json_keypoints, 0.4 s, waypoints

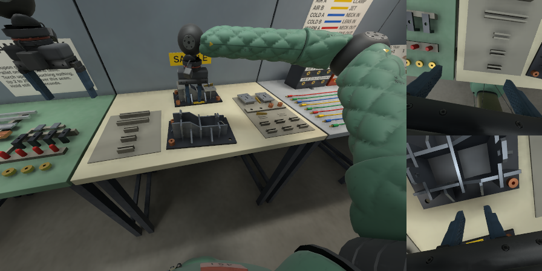R 682 -56 114, 0 0 -100, 3 100 0, 35. L 572 311 213, 0 0 -100, -4 -100 0, 110. Camera 144 -11 389, 73 -12 -67, -16 -99 0
{"right": {"points": [682.1, -55.9, 234.2, 680.8, -83.2, 114.2, 682.7, -28.5, 114.2]}, "left": {"points": [571.9, 311.2, 333.2, 568.9, 246.4, 213.2, 574.7, 376.2, 213.2]}}

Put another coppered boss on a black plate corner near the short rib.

{"right": {"points": [700.0, -202.6, 231.0, 698.5, -230.6, 111.1, 700.4, -175.9, 110.8]}, "left": {"points": [571.7, 311.9, 333.2, 568.6, 247.1, 213.2, 574.5, 377.0, 213.3]}}
